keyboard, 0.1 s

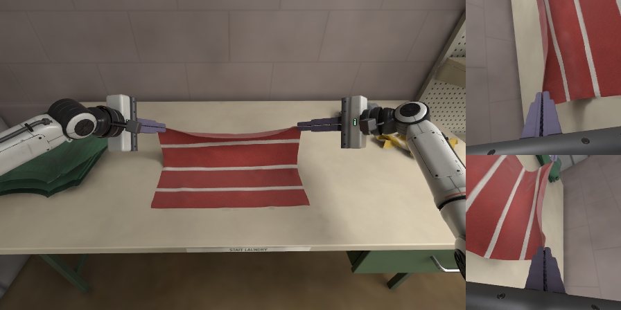R 209 370 575, -71 43 56, -1 -80 60, 2. L -216 369 565, 33 57 75, 0 80 -60, 2. Base. Head 0 40. Camera 1335, 0 64 77, 100 0 0

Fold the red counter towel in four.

R> r1 s11 k1 z2 L> r1 s11 k1 z2
